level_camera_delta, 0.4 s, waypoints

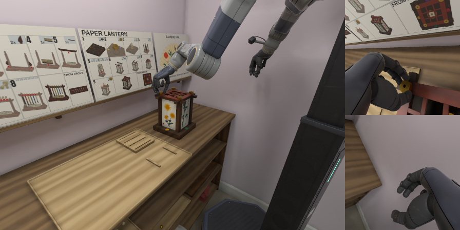R 457 170 947, 0 100 0, 3 0 100, 34, tips 15 23 125, 24 71 126, 6 71 125, -10 40 67, -21 39 60. L -53 264 883, 0 100 -1, 100 0 8, 18, tips 16 -31 124, 24 -64 125, 6 -63 125, -10 -41 63, -21 -39 57. Base. Camera 498, 1 41 91, 100 -3 0

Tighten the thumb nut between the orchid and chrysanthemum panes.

R500500500500500500501t500500500i500500500m500500500r500501499l500500500 L500501500500545500485t501486496i498508498m499508498r500500496l500500497 B500500500
